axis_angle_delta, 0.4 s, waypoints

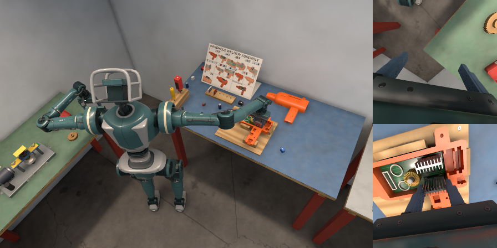R 190 -745 84, 0 0 -100, -50 -87 0, 45. L 299 386 154, 1 0 -100, 1 100 0, 110. Base. Camera -830 -514 1471, 59 14 -80, 7 -99 -12

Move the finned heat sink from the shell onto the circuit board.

right position: 0.0 0.0 -0.7; rotation: -0.29 -0.96 0.04 0.7; gripper: 3.5
left position: 0.0 0.0 0.0; rotation: -0.08 0.75 0.65 0.8
base: 0.0 0.0 0.0
